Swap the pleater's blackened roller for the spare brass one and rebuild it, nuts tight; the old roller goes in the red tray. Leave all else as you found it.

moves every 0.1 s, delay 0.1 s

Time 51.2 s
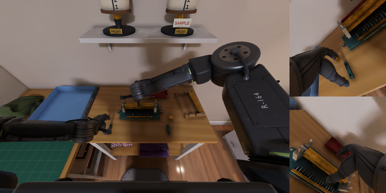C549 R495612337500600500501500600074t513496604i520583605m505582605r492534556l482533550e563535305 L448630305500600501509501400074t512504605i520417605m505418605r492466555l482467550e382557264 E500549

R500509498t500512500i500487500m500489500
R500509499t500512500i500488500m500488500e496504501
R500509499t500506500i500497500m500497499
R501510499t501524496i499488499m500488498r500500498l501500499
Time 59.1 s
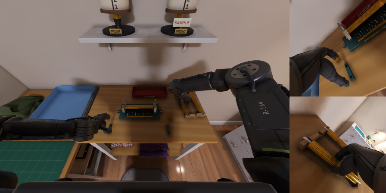C549 R572637351500600499600500510022t512522605i520556605m505556606r491536547l482535543e582546302 L449628306500600500509501400074t512504605i520417605m505418605r492466555l482467550e382557265 E500549

R499477498500499500500t500499500i500502500m500502500e501483498 L507483510
R494467497500495500500t500495500i500506500m500506500r500499501l500500501e503476496 L508480513
R488460495500490500500t500490500i500511500m500511499r500499504l500499503e505470493 L509478514
R481463493500484500500t501486500i500515500m500515499r500499503 L510477515
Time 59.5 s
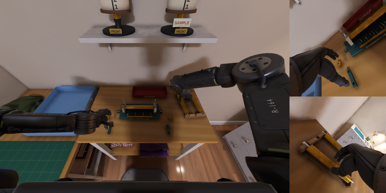C549 R570627351500600499599500515033t512517604i520562605m505562606r491535549l482534544e584538300 L452621310500600500509500400074t512504605i520417605m505418605r492466555l482467550e384553268 E500549

R475470492500480500500t501483500i500517500m500516499r500498503l501499504 L511477515
R472479491500478500500t500483500i500516500m500516500r500499504l501499503e501488497 L512478517e510486516
R471484491500477500500i500509500m500510500l501499503e497484497 L513480519
R472486491500477500500r500501503e496484497 L514484521500500500500
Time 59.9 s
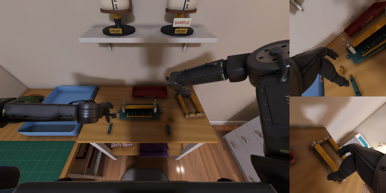C549 R562619349501600500593500536069t512499605i520581606m505580606r491534553l482533548e585532298 L455615316500600500509500400074t512504605i520417605m505418605r492466555l482467550e386550272 E500549

R472487490500477501500r500500502l500500501e495484497 L514487522
R471487490500477501500l500500501 L515490523
R471487490500476500500 L516493524500500500500e518489521
R471489490500476500500 L516497524e521487522
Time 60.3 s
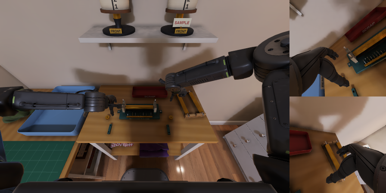C549 R552614346500600500580500561074t512496605i520582606m505582605r492534555l482533550e584526297 L460611324500600500509500400074t512504605i520417605m505418605r492466555l482467550e391547278 E500549

R472490490500477500500 L515500524e522489521
R471491490500477501500 L515503523
R470492490500477501500 L513507521
R469494490500477501500 L511511517
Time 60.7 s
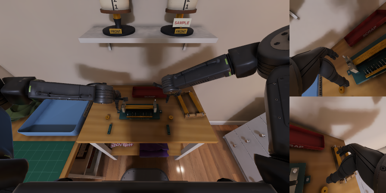C549 R541611343501600500559500581074t512496605i520582606m505582605r492534555l482532550e582523296 L465611332500600499510499400074t512504605i520417605m505418605r492466555l482467550e398543285 E500549

R470496489500477500500 L508515512
R470498489500477500500e498506503 L504516506
R469501490500477500500e500510504 L502515502
R469507490500477501500e500516506 L501513500
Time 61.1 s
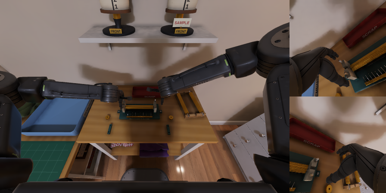C549 R531610339501600500535500594074t512496605i520582606m505582605r492534555l482532550e581522296 L468616337500600500509500400074t512504605i520417605m505418605r492466555l482467550e402546289 E500549

R471514490500478501500e500523508 L501512499
R479522492500484501500e499526509 L500512499
R488527495500491501500 L500511499
R495527498 L500509499
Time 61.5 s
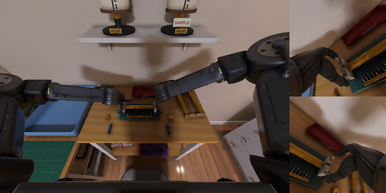C549 R522615337500600500512500599074t512496605i520582606m505582605r492534555l482532550e581528299 L468621337500600500509500400074t512504605i520417605m505418605r492466555l482467550e403548290 E500549

R499523499e499524506 L501507499
R501515498e502517503
R501507498500500500500e503509501
hold
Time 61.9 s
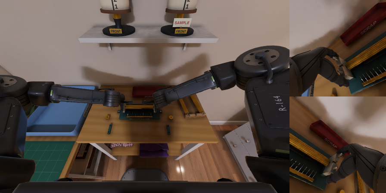C549 R521623336500600500510500599074t512496605i520582606m505582605r492534555l482532550e580536301 L468623337500600500509500400074t512504605i520417605m505418605r492466555l482467550e403550290 E500549

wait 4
R501500500
hold
hold
hold
Rt501502500i499498500m500498500 Lt501498500i500504500m500503500
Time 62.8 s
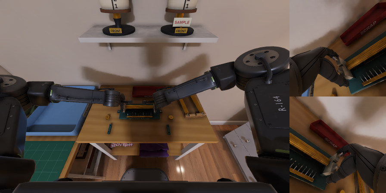C549 R521623337500600500510500599074t512496605i520582606m505582605r492534555l482532550e581537301 L468623337500600500509500400074t512504605i520417605m505418605r492466555l482467550e403550290 E500549

Rt501508500i499492500m500492500 Lt501492500i500506500m500505500
Rt500506501i500498500m500498500 Lt500490500i500506500m500505500
Rt501525500i499489501m500488499r500500498l500501498 Lt500496500i500506500m500505500
Rt500502500i500498500m500497500r501500500l500501500 Lt500497500m500505500
Rt500493499i500501500m500496500r500500501 Lt500496500m500502500
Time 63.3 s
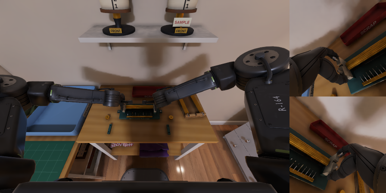C549 R521623337500600500510500599058t513506606i520576606m505576605r492534555l482533550e581537301 L468623337500600500509500400060t513496605i519425605m505423605r492466555l482467550e403550290 E500549

Rt501517498i500491500m500492499r500500499l501500500 Lt501477498i500510500m500509499r500500498l500500498
Rt503544489i499477498m500479495r500500498l500500498 Lt503462492i499519499m500516497
Rt506556477i498469494m499474491 Lt503462491i499520498m500516497r500500497
Rt505547482i498471495m499485494r500500498l500500498 Lt503468493m500509498l501500498
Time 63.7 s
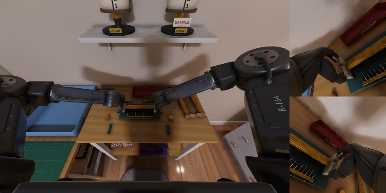C549 R521623336500600500510500599048t512509605i520575606m505563604r492534554l482533549e581537301 L468623337500600500509500400050t512492605i520426605m505434604r492466554l482467549e403550291 E500549

R501498502t505541485m500494499r500500498l501501498 L500498502t502480497i498517499m500498501r500500498
R501490503t504531491i497473497m500504504r500500498 L500491502t502487498i498514499m500493502r500500498l501500498
R501480503t504522495i497478498m500508505r500500498l500500498 L500481501t502491499i499511500m500492502r500500498l500500498e498488498
R501470502t503514498i498483499m500510504r500500498l500500498 L500471500t502492499i499509500m500493501r500500498l500500498e498483497
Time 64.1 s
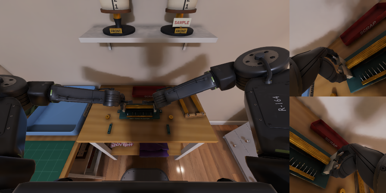C549 R521623336500600499510501599039t512511605i521577605m505549600r492534552l483534546e581536302 L468622337500600500510500400048t512492605i520425605m505438603r492466552l483467547e403550291 E500549

R501464500t503508499i499489500m501511503r500500498 L500465499t502493500i499507500m500495501r500500498e497479496
R501462498t502507500i499491500m501508502r500500498l500500498 L499462498t501494500m500496501r499499498l500499499
R503463493t501506500i499492500m500506501r500501498 L497463493t501495500i499506500r499499500l500499500
R511473476t501505500i499493500m500504500r499501499l500501499 L489473477t501496500i500505500m500498500l500499501
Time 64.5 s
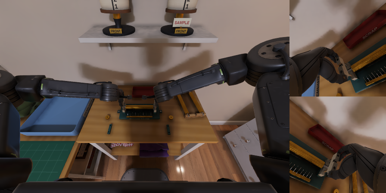C549 R521612336500600500510500599049t513507605i520575605m505561605r492534549l482534544e583530299 L468612337500600500510500400053t513494604i520426605m505431605r492466549l482467545e402544289 E500549

R520485459t501504500r499501501l500500501e524487484 L481485459r500500502l500500502e477486476
R524500447i499494500m500502500r500501502l500500502e525496486 L477500447r500500502e474493472
R523514444t500504500r500500503l500499503e520506492 L478514444t500496500m500499500r500500502l500500502e475503472
R516533451t500504500i500495500e508521503 L485533452r500500502e484518484
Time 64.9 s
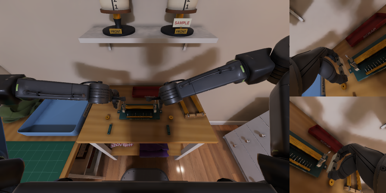C549 R526606325500600500510500599052t513506605i520575605m505565605r492535549l482534545e590525294 L462606326500600501509501400055t513494604i520426605m505429605r492465551l482466546e395539281 E500549

R509548461m500501500r500499502l501499502e496535513 L492548461l500500501e495528495
R503558468t500504500r500500502e489546518 L497558468t500496500e500538504
R501559471l500500501e484548518 L499559471i499504500r500500501l501501501
R500553475t500503500l500500501e486545514 L500553476
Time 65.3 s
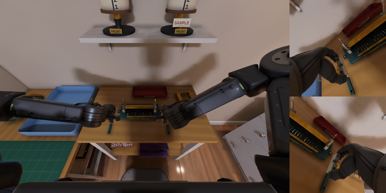C549 R530620311500600500510500599053t513505605i520574605m505566605r492534552l482533547e591535297 L458620312500600500510500400055t513495604i520426605m505429605r492465553l482466548e391548278 E500549

R500544481r500500501e489540509 L500545482
R500534489e491530506 L501534489i500504500
R501524495i500496500l500500501e494519503 L501524494e504512504
R501513498 L500513498e503509501
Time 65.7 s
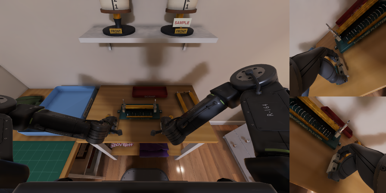C549 R530636304500600500510500599053t513505605i520574605m505567605r492534553l482533548e586549300 L458637305500600500509500400055t513495604i520426605m505429605r492466553l482467548e393558280 E500549

L500505499t500497500
hold
hold
hold
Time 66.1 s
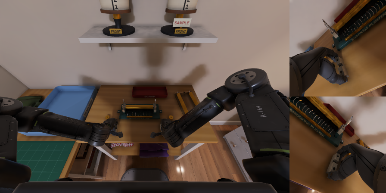C549 R530640304500600500510500599053t513505605i520574605m505567605r492534554l482533549e585552301 L458640304500600500510500400055t513495604i520426605m505429605r492466553l482467548e393561280 E500549

Rt500503500i500497500 Li500503500
R500498500t500501500i500499500 L500498499t500499500i500501500
R500496500t500499500i500501500 L500496499t500501500i500499500
R500492499t500499500i500501500m500502500 L501494499t500502500i500499500m500498500
R501486499t500498500i500502500m500503500 L501493499t500502500i500498500m500497500
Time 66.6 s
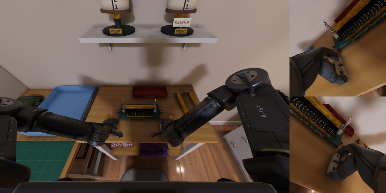C549 R530639304500600500510500599055t513504605i520575605m505567605r492534554l482533549e586552301 L458639304500600500509500400057t512496604i520425605m505428605r492466553l482467548e393561280 E500549

R500478499t500497500i500503500m500503500 L501493499t500503500i500497500m500497500
R495467504500499500500t500494500i500506500m500507500e501471498 L500493499t500505500i500495500m500494500
R488458510t500492500i500507500m500513500r500500501l500500501e492458499 L500492499t500507500i500493500m500491500r500500501l500500501
R478454519500498500500t500495500i499504500e481449500 L500490499i500495500m500493500
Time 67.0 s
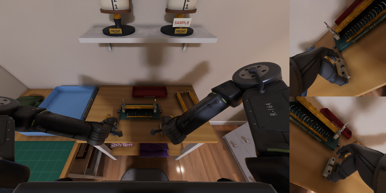C549 R529629306500600500510500600068t513498605i521581605m505575605r492534554l482533549e586542300 L458637304500600500509500400069t512502604i520419605m505421605r492466554l482467549e392559280 E500549

R469456527500497500500m500507500e477454500 L500488499r500500501l500500501
R462462533500496500500r500500501e474464501 L500487500
R458468537500496500500e473476502 L500486499r500501501
R456477539500496500500e469488505 L501487499t500499500
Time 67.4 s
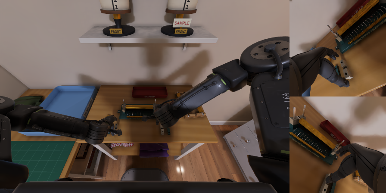C549 R519617315500600500506500600074t513496605i520583605m505582605r492534555l482533550e580531300 L458634305500600500510500400075t512505604i520417605m505418605r492466555l482467550e392558279 E500549

R454486541501497501500e467497507 L501488499
R455493541501497501500e468508509 L501490499
R458497538501497501500e470514509 L500491499
R466499530 L500493499i500501500
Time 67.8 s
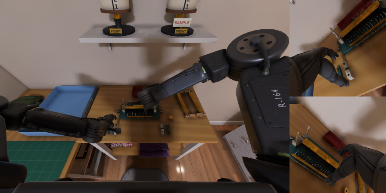C549 R503612329500600500502500600074t513496605i520583605m505582605r492534555l482533550e569528302 L458629304500600500510500400074t512504604i520417605m505418605r492467555l482467550e391555278 E500549

R476500522501498501500 L501494499
R487500512
R495500505
hold
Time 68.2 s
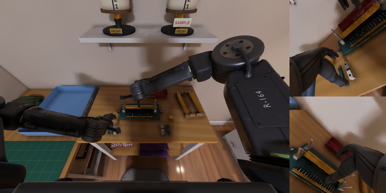C549 R495612337500600500500500600074t513496605i520583605m505582605r492534555l482533550e562532304 L458628304500600500510500400073t512504604i520418605m505418605r492467555l482467550e391554278 E500549

hold
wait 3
R502500499
hold
hold
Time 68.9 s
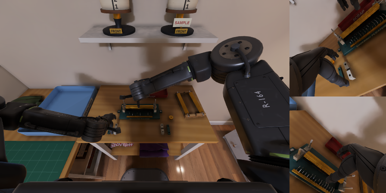C549 R494612337500600500500500600074t513496605i520583605m505582605r492534555l482533550e561532304 L458628304500600500509500400073t512504604i520418605m505418605r492467555l482467550e391554278 E500549

hold
R501506499t500502500i500496500m500497500
R501512499t500508500i500491500m500491500
R501518499t500511500i500487500m500488500
R501520499500500499500t500510500i500487500m500488500e498519504
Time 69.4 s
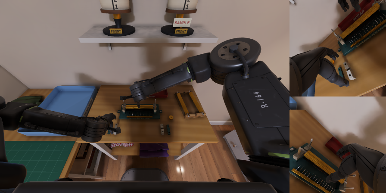C549 R495614337500600500500500600067t513499605i520578605m505579605r492534555l482533550e561533305 L458628304500600500509500400073t512504604i520418605m505418605r492467555l482467550e391554278 E500549

R501521499t500510499i500493500m500490500e501524504
R501521499t500509500i500495500m500495500
R501521499t500503500i500497500m500496500
R501521499t500503500m500498500
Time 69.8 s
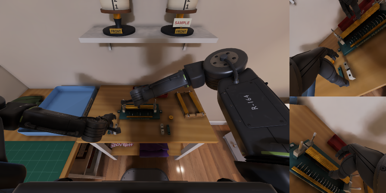C549 R495622337501600500500500600041t513513605i520566605m505565605r492534555l482533550e561542306 L458628304500600500509500400073t512504604i520418605m505418605r492467555l482467550e391554278 E500549

R501520498t500509499i500495500m500495499r500500499
R501517499t500501500i500499500m500499500r500499500
R501511499t500499500m500501500
Rt500497500r500500501
